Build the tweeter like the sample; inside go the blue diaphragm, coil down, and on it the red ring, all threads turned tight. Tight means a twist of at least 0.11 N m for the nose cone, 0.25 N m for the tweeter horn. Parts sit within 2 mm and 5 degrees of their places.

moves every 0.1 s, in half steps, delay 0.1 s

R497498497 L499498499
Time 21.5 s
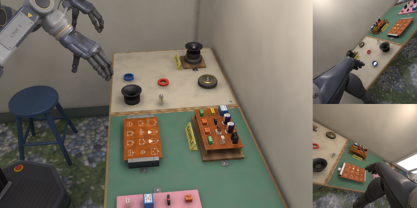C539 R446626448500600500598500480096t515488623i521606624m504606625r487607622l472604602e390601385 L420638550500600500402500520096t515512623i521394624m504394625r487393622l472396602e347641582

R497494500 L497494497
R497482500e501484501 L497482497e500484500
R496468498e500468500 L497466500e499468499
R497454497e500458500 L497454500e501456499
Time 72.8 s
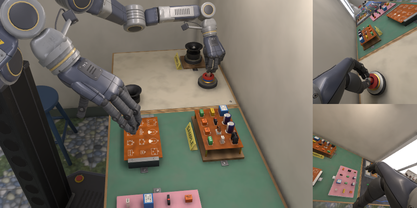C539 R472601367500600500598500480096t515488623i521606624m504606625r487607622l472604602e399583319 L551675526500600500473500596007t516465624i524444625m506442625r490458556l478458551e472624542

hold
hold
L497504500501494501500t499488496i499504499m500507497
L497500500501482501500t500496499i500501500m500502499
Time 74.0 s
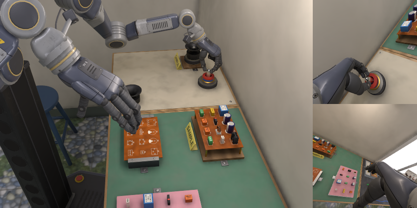C539 R472601367500600500598500480096t515488623i521606624m504606625r487607622l472604602e399583319 L551675526500600500402500520016t516469624i524440625m507437626r490458556l478458551e451642538

L497498500501404501500l501502505
L499500501501402501500r500501506l500501503
L499502501501402501500e554492470
L499500501501402501500r500501505l501501503
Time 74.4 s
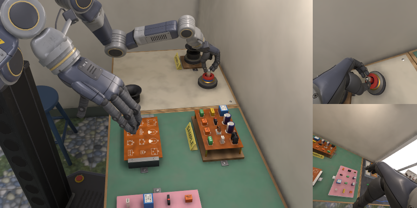C539 R472601367500600500598500480096t515488623i521606624m504606625r487607622l472604602e399583319 L551675526500600499414499448017t515470624i524438625m507437626r490459561l478460555e454646529

L499498501501402501500r500500502
L499500499501408501500r500500502l501501503
L499498499501442501500
L497498500
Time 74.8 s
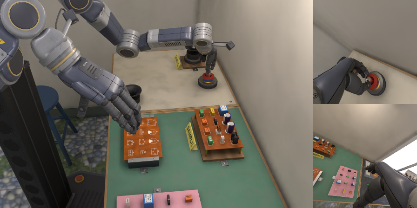C539 R472601367500600500598500480096t515488623i521606624m504606625r487607622l472604602e399583319 L551675526500600500471500404017t515470624i524438625m507437626r490460566l479461558e469642522

L496498501500498500500
hold
Lt500496500i499503501m500505500
L500500500500502500500t500495500i499504501m500506500
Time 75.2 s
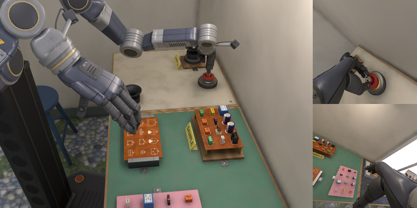C539 R472601367500600500598500480096t515488623i521606624m504606625r487607622l472604602e399583319 L550675526500600500479500402017t515469624i524438625m507437626r490460566l479461559e471641521

L500500500t500495500i500505500m500506499
L499500501500504500500t499500500i500507500m500506500e500498508
L499502501i500507499m500501499
L499502501500504500500t500495499i499502499m500503499
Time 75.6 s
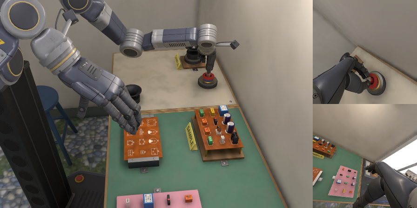C539 R472601367500600500598500480096t515488623i521606624m504606625r487607622l472604602e399584319 L551675526500600500477500403009t515467625i524442626m507442626r490460566l479461559e470641522

Lt501487496i499502498m499504497r500500498l500499499
L497502500500502500500t502481494i498505497m499507497r500500497l501500497
L497502500500506500500i498507497m499508496r500500497l501500497
L499506501500514500500r500500497l501500497
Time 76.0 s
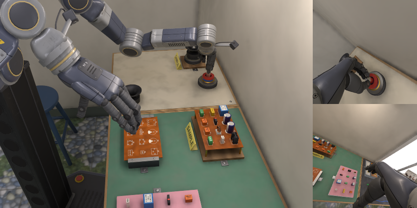C539 R472601367500600500598500480096t515488623i521606624m504606625r487607622l472604602e399583319 L551675526500600500475500403007t515465624i524443625m506442626r490460564l479461557e470641522

L499510501499526501500m500509496r500500497
L499510501499554501500r500500497l500500498
L499510501499580501500r500500497l500500498
L499510501499592501500e431522531
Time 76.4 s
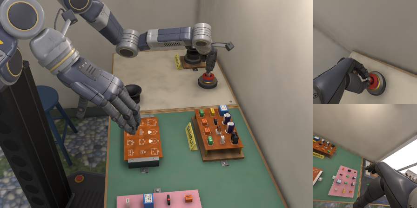C539 R472601366500600500598500480096t515488623i521606624m504606625r487607622l472604602e399583319 L551675526500600500453500412007t515465624i523444625m506442626r490460561l479461555e465643525

L497510500499596499500t501484494r500499497l500499498e437512532
L497510500499596499500e448504532
L497510500499594501500
L497510500499594501500r499499499l500499499
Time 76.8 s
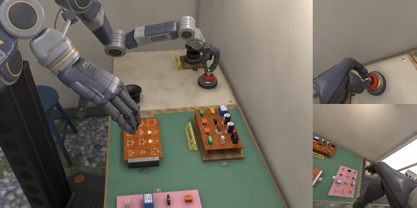C539 R472601367500600500598500480096t515488623i521606624m504606625r487607622l472604602e399584319 L551675526500600500404500472007t516465624i523444625m506442625r491459558l479460552e451645534

L497510500500596500500
L497510500500596500500
L497510500499594501500t500483495i499506498r500499499l500499499
L497510500499594501500
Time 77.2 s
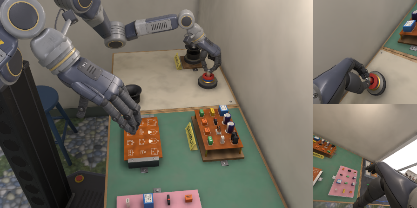C539 R472601367500600500598500480096t515488623i521606624m504606625r487607622l472604602e399584319 L551675526500600501409500542007t516466624i523444625m506443625r490459557l478459551e454637542

L497510503499596501500
L497510503499596501500
L497510500500588500500
L497508500500554500500
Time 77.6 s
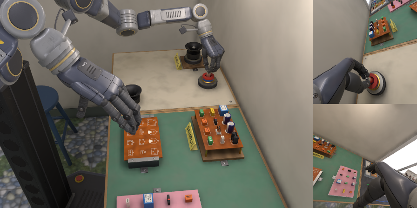C539 R472601367500600500598500480096t515488623i521606624m504606625r487607622l472604602e399584319 L551675526500600500459500591007t515465625i524444625m506442625r490458556l478458551e470625543

L497508500500520500500
hold
hold
L499504501499494501500t500488496i499505498m500507497r500499500
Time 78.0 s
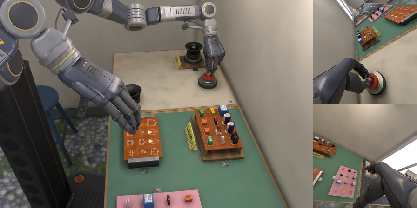C539 R472601367500600500598500480096t515488623i521606624m504606625r487607622l472604602e399584319 L551675526501600500475500597007t515465625i524444625m506442626r490458556l478458551e472623543

L499500501500484503500t500496499i500502500m500502499e483504508
L497500500501452501500t500501500i500499500m500499500r500501500
L497500500500418500500t500502500i500498500m500498500r500501500
L499500501500404500500t500503500i500496500m500496500
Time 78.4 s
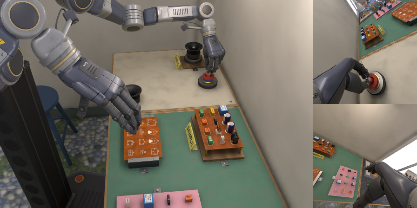C539 R473601367500600500598500480096t515488623i521606624m504606625r487607622l472604602e399583319 L551675526499600500450499587010t515467625i524443625m507441626r490458556l478458551e463630545

L499500501500402500500t501504500i500496500m500496500
L497498500501402499500i500497500e446544480
L499498499501402499500t500501500
L499498499499402499500i500499500r500500501l500500501
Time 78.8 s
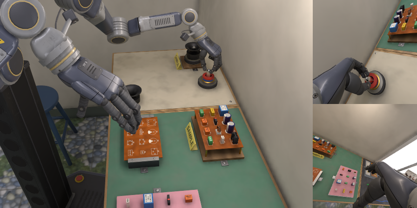C539 R472601367500600500598500480096t515488623i521606624m504606625r487607622l472604602e399583319 L550675527499600500408499538017t515470625i524439625m507437626r490458556l478458551e452638542

L500498500500402500500r500500503l501502503
L500498500500402500500i500499500r500501504l501502505
L499500501500402500500t500499500r500501507l500501503e538506465
L499502501501402501500l500501505
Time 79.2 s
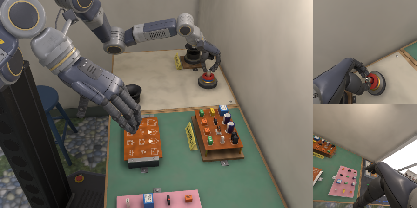C539 R472601367500600500598500480096t515488623i521606624m504606625r487607622l472604602e399583319 L551675526500600499406500465018t515470625i524438625m507437626r490459559l479460553e452645533

L499500501501402501500r500501504
L499500501501402501500r500500502l501501504e578476469
L497500500501408501500
L497498500501442501500r500500501l500500501
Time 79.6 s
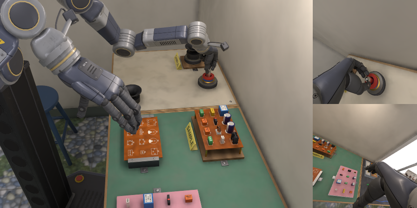C539 R472601367500600500598500480096t515488623i521606624m504606625r487607622l472604602e399584319 L551675527501600500463500407017t515469625i524437625m507437626r490460565l479461559e469641524

hold
hold
hold
hold
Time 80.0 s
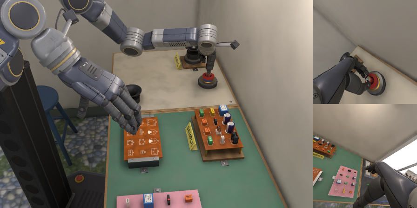C539 R472601367500600500598500480096t515488623i521606624m504606625r487607622l472604602e399584319 L551675526500600500479500402017t515469625i524437625m507437626r490460566l479461560e471640523

hold
Lt500494500i500505500m500506500
L499500501500502500500
L499500501500504500500t500494500i500505500m500506500
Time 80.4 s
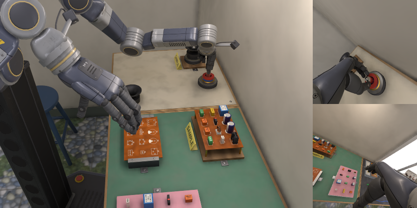C539 R472601367500600500598500480096t515488623i521606624m504606625r487607622l472604602e399584319 L551675526500600500478500402012t515467625i524440626m507440626r490460566l479461560e471640523

Lt500499499i500506500m500501499
L499500501500502500500
L499502501500504500500t500493498i499502499m499505498
Lt501486497i498503498m499507498r500500498l500499498
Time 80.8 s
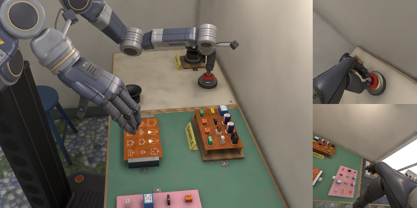C539 R472601367500600500598500480096t515488623i521606624m504606625r487607622l472604602e399584319 L551675526500600500477500403010t515468625i525444626m507441626r490460566l479461560e470640523

L497502500500504500500t501484496i498504498m499507498r500500497l501500497
L497506500500514500500t501483495i499505498m500508497l501499497
L497510500500528500500t501483494i499507497m500509496r500500497l501499497
L497510503499554501500t501481493m500510495r500500497
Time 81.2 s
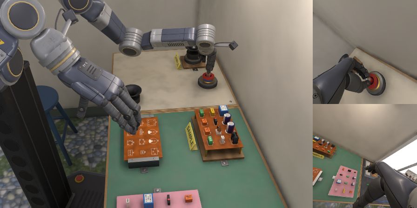C539 R472601367500600500598500480096t515488623i521606624m504606625r487607622l472604602e399584319 L551675526500600500471501404008t515465625i524443625m506442626r490460563l479461557e469641523

L499510501499580501500r500500497l500500498e437520532
L499510501499592501500m499510496r500500497l500500498e431518534
L497510500499594501500l500500498e438512530
L497510500499596501500t501482494r500499497l500499498e449504531
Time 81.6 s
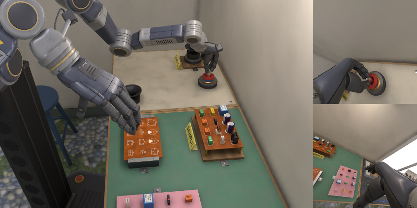C539 R472601366500600500598500480096t515488623i521606624m504606625r487607622l472604602e399584319 L551675526500600500420500440007t516465625i524444625m506442626r491460559l479460554e454645531

L499510501499596501500e463492537
L499510501499594501500e480480543
L499510501497594500500t500482494r499499499l500499499
L499510501497596500500
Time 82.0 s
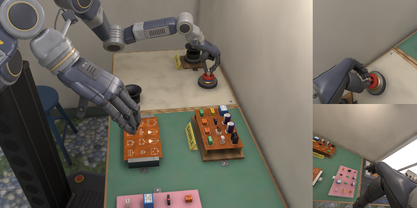C539 R472601367500600500598500480096t515488623i521606624m504606625r487607622l472604602e399584319 L551675526499600501400499499007t516465625i524444625m506442626r491459557l479459552e450642538

L497510503500596500500
L499510501500594500500r500498499
L499510501499594501500
L499510501499596501500
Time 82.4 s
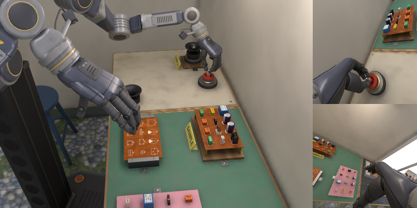C539 R472601367500600500598500480096t515488623i521606624m504606625r487607622l472604602e399584319 L551675526500600501430499572007t516465625i524444625m506443626r490457556l478458551e461630545

L499510501500588500500
L499508501500554500500
L499508501500520500500
Lt498482494
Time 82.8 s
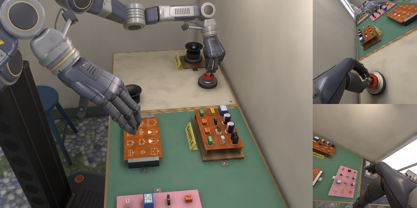C539 R472601367500600500598500480096t515488623i521606624m504606625r487607622l472604602e399584319 L551675526500600500474500597007t516465625i524444625m506443626r490457556l478458551e472623543

hold
Lt498486496i499504499m500507497
L499504501500494500500t500495499i500501500m500503499
L499500501500482500500t500501500i500499500m500499500
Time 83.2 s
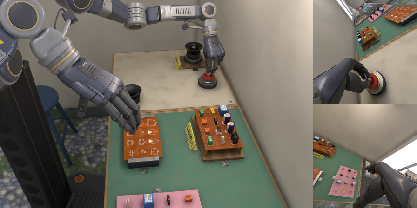C539 R472601367500600500598500480096t515488623i521606624m504606625r487607622l472604602e399583319 L551675526500600500474500597007t516466625i524444625m506442626r490457556l478458551e472623544

L499500501501452501500t500502500i500498500m500498500e454528515
L497500500501420501500t500503500i500497500m500496500
L497500500500404500500t500504500i500496500m500495500
L497498500499402499500
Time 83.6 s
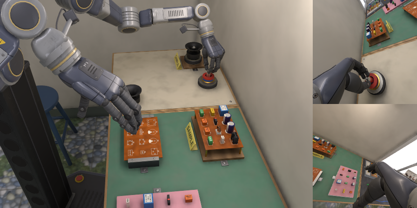C539 R473601367500600500598500480096t515488623i521606624m504606625r487607622l472604602e399584319 L551675526499600501442499582012t516468625i524441625m506440626r490457556l478458551e463629546

L499496499499402499500i500497500
L499498499500402500500i500499500r500501501l500501501e464536473
L500500500500402500500t500499500r500501502l500500503
L500500500500402500500t500499499i499500500r500502506l500502505
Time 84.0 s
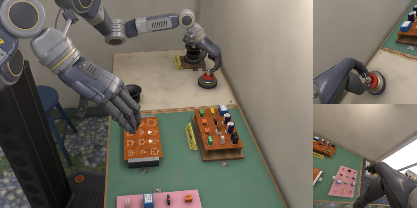C539 R472601367500600500598500480096t515488623i521606624m504606625r487607622l472604602e399583319 L550675526499600500401499511019t516471625i524438625m506436626r490457556l478459552e450641539

L499500499500402500500t499499499r500501504l500501503
L497500500501402501500r500503504l501502504e540508463
L499500501501402501500r500502503
L500500503501402501500r500501503l501501503
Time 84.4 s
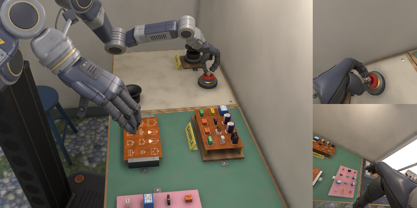C539 R472601367500600500598500480096t515488623i521606624m504606625r487607622l472604602e399583319 L551675526500600499414499448018t515470624i524437625m506436626r490459561l478460556e454644532

L499500501501402501500e578476466
L497500500501408501500r500500502
L497498500501444501500r500499502l500500501
L497498500501480501500
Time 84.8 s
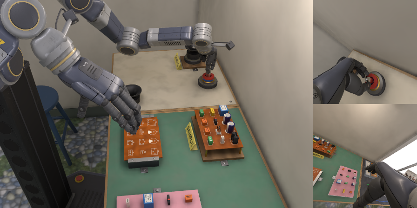C539 R472601367500600500598500480096t515488623i521606624m504606625r487607622l472604602e399583319 L551675526501600499471500404018t515470624i523437625m506436626r490461565l479461559e469641525

hold
hold
hold
hold
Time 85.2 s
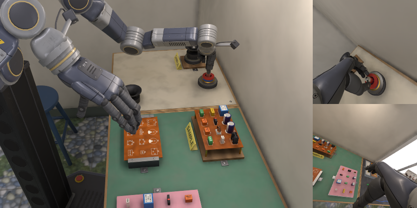C539 R472601367500600500598500480096t515488623i521606624m504606625r487607622l472604602e399583319 L551675526500600500479500402018t515470624i523437625m506436626r490460566l479461560e471640523

L499500499500502500500t500496500i500504500m501506499
L497500500500504500500
Lt500496500i500505500m500506499
L499500501500502500500t500498500i500505500m499500500
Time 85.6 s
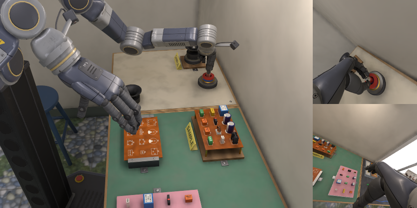C539 R472601367500600500598500480096t515488623i521606624m504606625r487607622l472604602e399583319 L551675526500600500477500403011t515467624i524441625m507441625r490460566l479461560e471640524

L499500501500504500500t500499500i500501500m500501500
Lt501493498i499502499m500503499r500500499l500500499
L497502500500504500500t501488496i499504498m500506498r500500497l501500497
L499502501500506500500t501490497i499504498m500504498
